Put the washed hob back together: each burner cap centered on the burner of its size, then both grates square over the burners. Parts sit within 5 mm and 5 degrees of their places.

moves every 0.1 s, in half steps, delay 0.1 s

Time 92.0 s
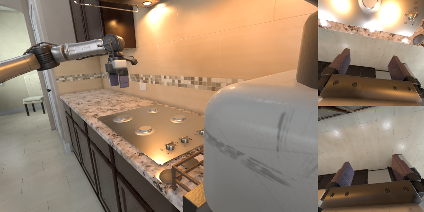C515 R512528256500600500560500420094e468500190 L451523444500600500560500420094e370487448

hold
B502500497
B507500488
B515500475
B523500462
B529501452
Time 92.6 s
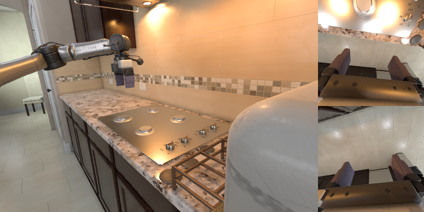C515 R512529250500600500554500416094e464500187 L464524441500600500555500416094e384487451

B535503443
B540504435
B544506428
B546510424
B547513423
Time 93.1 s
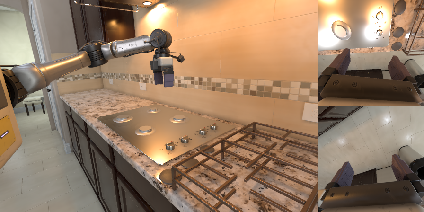C515 R510528230500600500529500404094e448500183 L516523427500600500530500405094e436487458

B546515423
B544517425
B539518430
B534518436
B529517444
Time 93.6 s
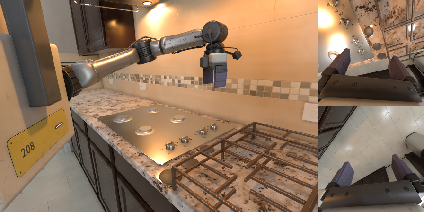C515 R500528218500600500503500400094e427500188 L557523407500600500504500400094e489487457

B523515454
B517512465
B511508477
B505504490
hold
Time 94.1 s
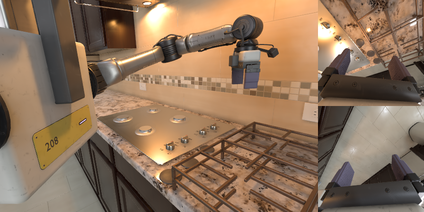C515 R495528215500600500494500400094e418500193 L570523398500600500494500400094e511487453

hold
hold
hold
hold
L509510513500496498500
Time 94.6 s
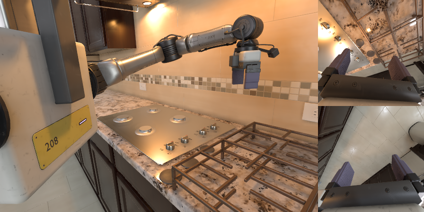C515 R495528215500600500494500400094e418500193 L569523398500600500495500400094e510487453

L519522525500492494500
L532534540501486490500
L541544555501480486500
L548554565501478484500
L552556569501476482500
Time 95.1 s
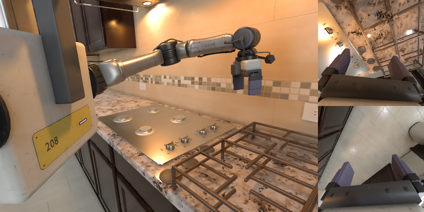C515 R495528215500600500494500400094e418500193 L580535411511599501511500401094e509492458

L554558571503476482500
L554558571503476482500
L554558571505474482500
L554558573505474482500
L554558571505476482500e510524495
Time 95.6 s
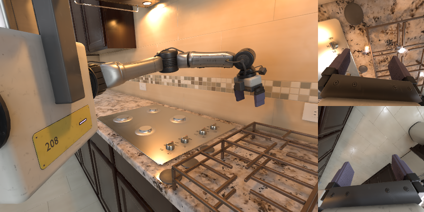C515 R495528215500600500494500400094e418500193 L595551431525596509534500406094e509501460

L554560573507476484500
L554560569509476485500
L552564567509476485500
L548568565507478484500
L544574561507480486500
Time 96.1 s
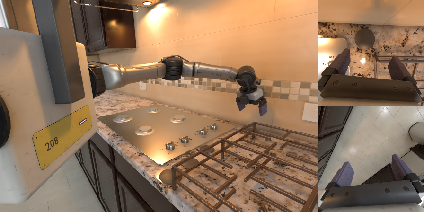C515 R495528215500600500494500400094e418500193 L607566447534592521552500414094e513510455

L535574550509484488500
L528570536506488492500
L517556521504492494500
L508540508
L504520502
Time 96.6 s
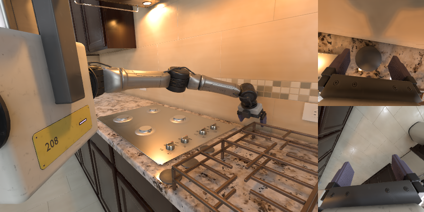C515 R495528215500600500494500400094e418500193 L614582456537588528560500420094e517521447

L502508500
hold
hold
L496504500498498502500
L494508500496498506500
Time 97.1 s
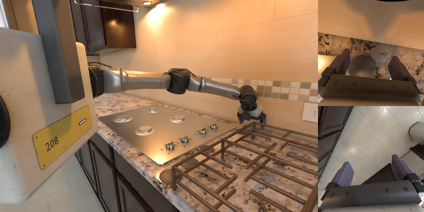C515 R495528215500600500494500400094e418500193 L613584456537589528560500420094e517522446

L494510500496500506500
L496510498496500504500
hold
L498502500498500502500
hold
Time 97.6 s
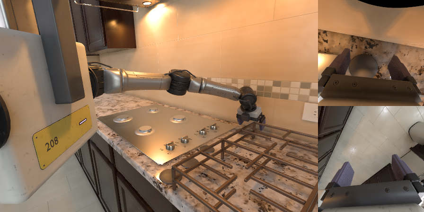C515 R495528215500600500494500400094e418500193 L612585456534591525560500420094e518523446

hold
L500482500
L498464500500496502500
L490458499498488504500
L482468499494480508500
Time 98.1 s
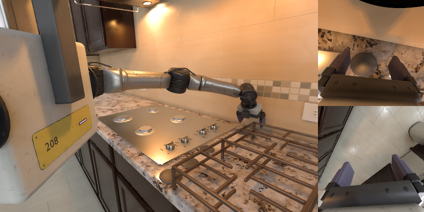C515 R495528215500600500494500400094e418500193 L612580456531591526563500423094e517519447

L476480499489472511500
L472488496487468511500
L472494494487466511500
L472498496487466509500
L472502494487468509500
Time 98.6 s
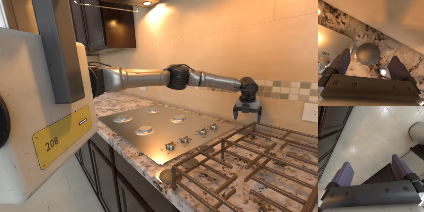C515 R495528215500600500494500400094e418500193 L604576455515596522583500444094e517517448

L474502496485468509500
L476504497484466507500
L480504497484466507500
L482504495484468505500
L486502493484468505500
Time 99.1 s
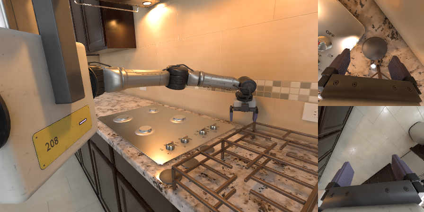C515 R495528215500600500494500400094e418500193 L598577454503599511596500472094e516518449

L488502495484466503500
L490502495484466503500
L492502496484468501500
L496502494484468501500
L500502494484468499500
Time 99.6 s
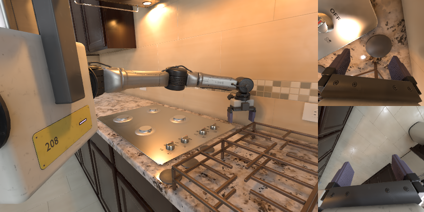C515 R495528215500600500494500400094e418500193 L596578453500600496600500503094e515519451

L502502494484466499500
L506502496484466497500
L508502496484468495500
L510500495484468495500
L512502497484466493500
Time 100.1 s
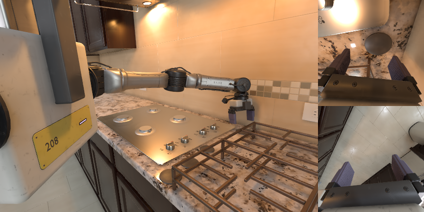C515 R495528215500600500494500400094e418500193 L598578451507598481593500537094e514521452

L518502495484466493500
L518502497484468493500
L520502495485468491500
L518506497487468489500
L518512497489470489500
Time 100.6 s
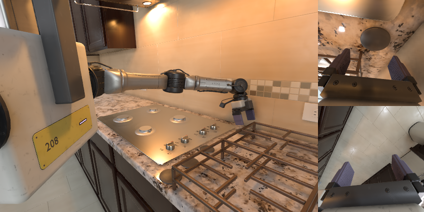C515 R495528215500600500494500400094e418500193 L603579450521594472579500561094e513523454

L516514499491472489500
L512518499492480494500
L508522500496488496500
L504516498498494498500
hold
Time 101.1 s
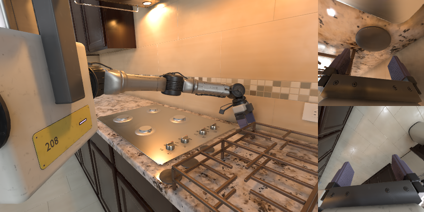C515 R495528215500600500494500400094e418500193 L606584450530591471568500573094e512527455

hold
hold
L500512500
L500522500
L500528498
L500526500
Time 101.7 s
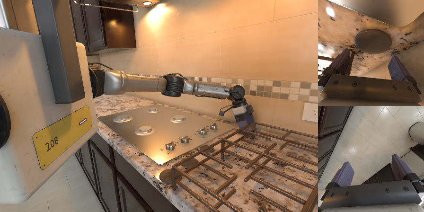C515 R495528215500600500494500400094e418500193 L606587450530591471568500573094e512529453

L500524500
L500520500
hold
L500504500
hold
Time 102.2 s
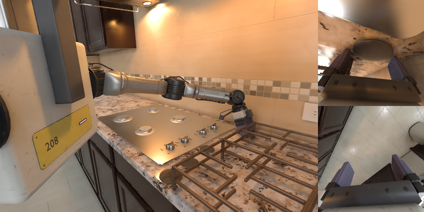C515 R495528215500600500494500400094e418500193 L606591450531591471568500573093e513531452

hold
L500504500500500500460
L500504500500500500460
L500504500500500500460
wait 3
L498504500500500500460
L498504498500500500490
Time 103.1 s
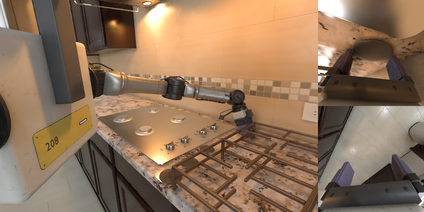C515 R495528216500600500494500400094e418500193 L606591450531591471568500573085e513531452

L498494500500500500490
L496476500500500500490
L484450507e475464547
L467432518500498500500e454450571
L442430531500496500500
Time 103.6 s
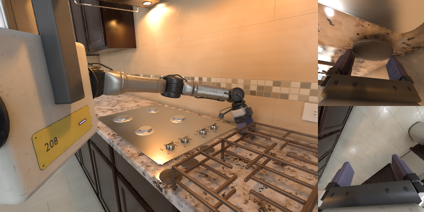C515 R495528215500600500494500400094e418500193 L603584451531591472568500573084e508524461

L418442535498496500500
L403460540498494500500
L397476544500494500500
L397486546500494502500
L395492546500494502500
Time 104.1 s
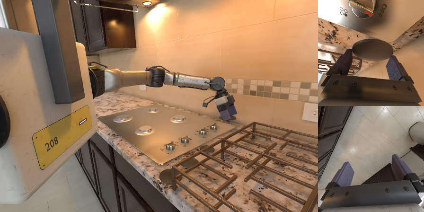C515 R495528215500600500494500400094e418500193 L580573461533591473564499577084e483517484

L395496546498494500500
L395498546498494500500
L395500546500494500500
L395500546500494500500
L395500546500494502500
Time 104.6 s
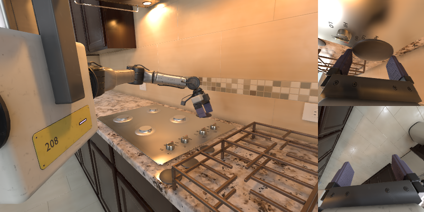C515 R495528215500600500494500400094e418500193 L550572475535590475559500581084e454514495

L395498546500496502500
L397498546500496500500
L397500546500494500500e396488502
Re500500500 L395500546500494500500e398492496
L397500544500494502500e400492490
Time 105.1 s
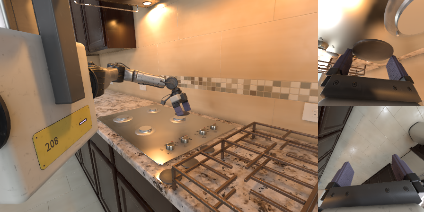C515 R495529215500600500494500400094e418500193 L525572486535591477555500583084e426510497

L397498544500494502500
L397500544500494500500
L397500546500494500500
L397498546500494500500e412494469
L397498546500494500500e420500467
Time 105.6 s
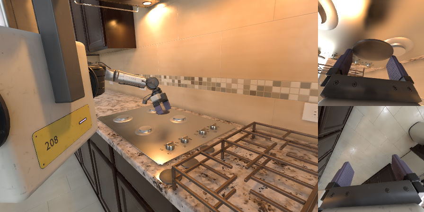C515 R495528215500600500494500400094e418499193 L497572498537591479551500586084e401507491

L397500544500494500500e422498463
L397500544500494502500e428494462
L397500546500494502500e436500462
L397498546500494500500e438500460
L397502546500494500500e444504461
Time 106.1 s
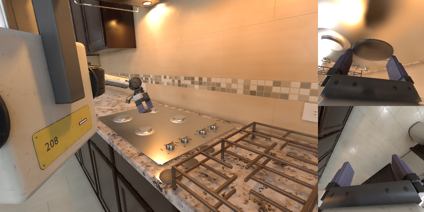C515 R495528215500600500494500400094e418499193 L469572511538591481546500589084e382507480

L397506544500494500500e454508465
L397510544500494500500e460512468
L403518542500494500500e466516472
Re500498500 L412528539500494502500e475522478
L430536530e487522487
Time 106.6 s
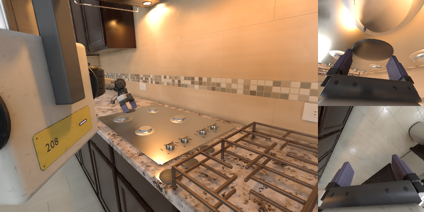C515 R495528215500600500494500400094e418499193 L442575522539590483541500591084e371511472

L455538519500498500500e492522492
Re500498500 L477532511
L492526506
L498516504
L500504502
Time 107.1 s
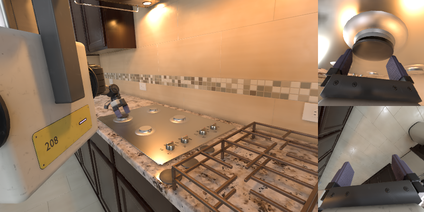C515 R495528215500600500494500400094e418500193 L433584526539591483539500592084e370516471

hold
hold
L500500500500500500510
hold
hold
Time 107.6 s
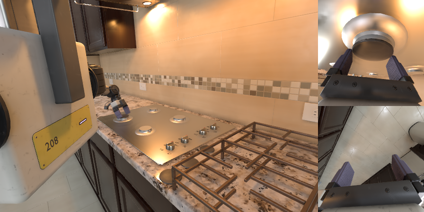C515 R495528215500600500494500400094e418500193 L433585526539591483539500592093e370516471

hold
hold
hold
L502490498
L504474496
L513456489500500502500
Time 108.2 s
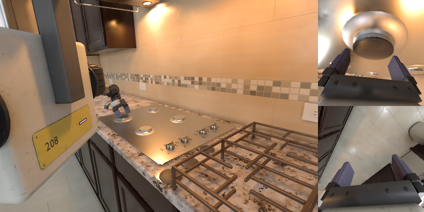C515 R495528215500600500494500400094e418500193 L434582526539591483540500592094e370515471

L530442474502504502500
L549444455502508502500
L566456440502510504500
L576472430502510504500
L579486427502510504500e519478515
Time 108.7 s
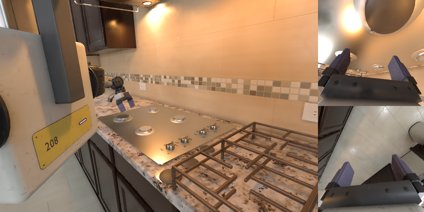C515 R495528215500600500494500400094e418500193 L448570513535592483545500589094e371503472

L579494425502512504500e525488522
L581500425502512504500
L581502425502512502500
L581506427502512502500
L579504427502512504500
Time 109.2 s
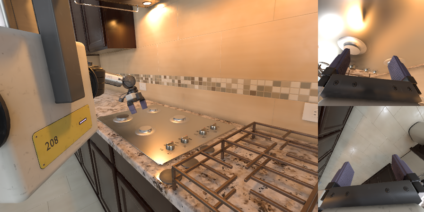C515 R495528215500600500494500400094e418499193 L471570491529594481556500583094e381499479

L579504425502510504500e568502542
L579504425502510504500e570512542
L577504422502512502500
L573504422502512502500
L571504420502512504500
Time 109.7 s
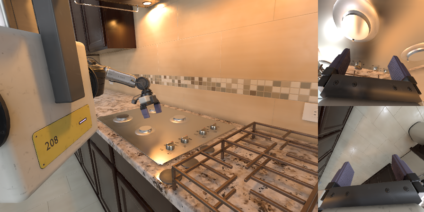C515 R495528215500600500494500400094e418499193 L489571472524595481563500578094e401501490

L569506416504512504500
L567506414504512502500
L564504410504512502500
L560504407502512504500
L554504405502512504500
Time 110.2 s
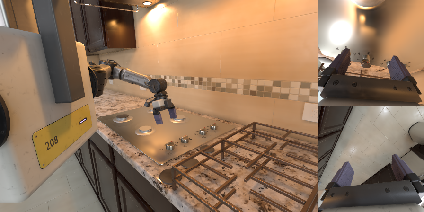C515 R495528215500600500494500400094e418499193 L508572445518597481572500569094e430507497

L548504403504512502500
L542504400504510502500
L536504398504510504500
L530506398504512504500
L524506393504512502500e618532463
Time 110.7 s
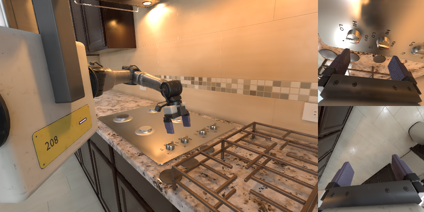C515 R495528215500600500494500400094e418499193 L517573421513598483578500562094e462518493

L522510393502510502500e617528453
L520514395502510502500e614526443
L518522401504510502500
L517532411504510502500
L512540435
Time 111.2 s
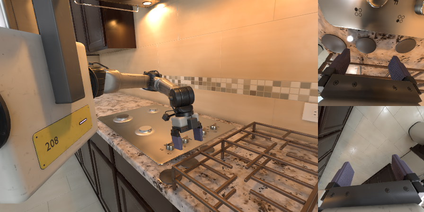C515 R495528215500600500494500400094e418500193 L522579393509598485584500554094e491526477

L506540464500504500500
L503528488
L500512498
hold
hold
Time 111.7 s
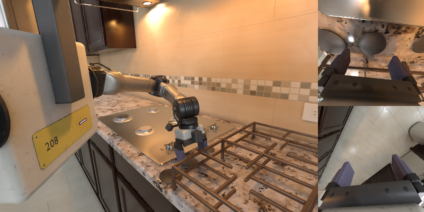C515 R495528215500600500494500400094e418500193 L523585388509598485585500553094e495530473

L500512500500500500490
L500524500
L498528500
L500528502
L500524502
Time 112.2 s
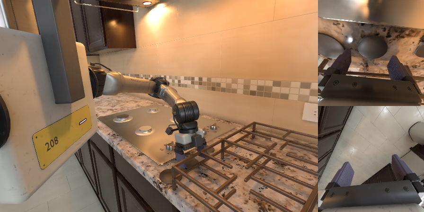C515 R495528215500600500494500400094e418500193 L523590389509599485585500553084e495533472

L500518500
L500510500
L500504500
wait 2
L500504500500500500460
L500504500500500500460
L500504500500500500460
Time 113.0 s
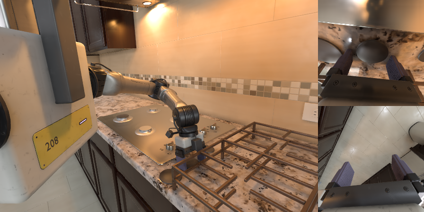C515 R495528215500600500494500400094e418500193 L523592389509599486585500553083e494534472

hold
L500504500500500500460
L500504500500500500490
L500494500500500500490
L498476502500500500490
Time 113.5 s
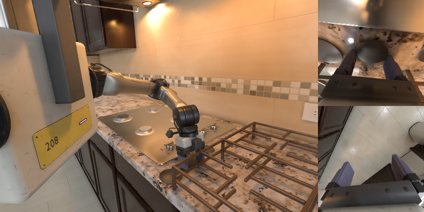C515 R495528215500600500494500400094e418500193 L523592389509599486585500553069e495533472

L497452514
L494434534
L489430557
L481442579
L478460597
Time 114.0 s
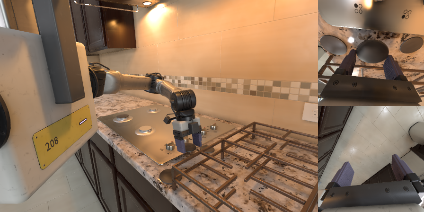C515 R495528215500600500494500400094e418500193 L521577400509599486585500553069e484524482

L476476605
L476488607
L474496607
L470500604
L462500604
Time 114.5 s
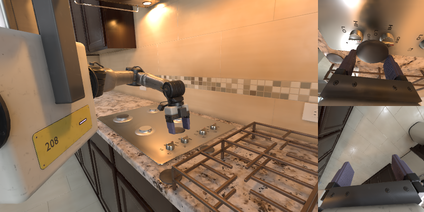C515 R495528215500600500494500400094e418500193 L513573431509599485585500553069e455515495

L454500599
L446500595e387470509
L435500586e386472499
L423500578e380472491
L414502569e381464483
